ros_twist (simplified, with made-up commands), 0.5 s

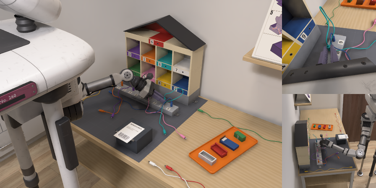R 790 -21 52, 42 -71 -57, -86 -51 -1, 11. Base. Camera -218 -740 865, 64 55 -53, 64 -77 -2

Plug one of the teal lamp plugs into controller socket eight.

twist: {linear: {x: 0.000, y: 0.001, z: -0.019}, angular: {x: 0.00, y: 0.00, z: 0.00}}
gripper: {position: 0.000}
cmd_vel: {linear: {x: 0.000, y: 0.000}, angular: {z: 0.000}}
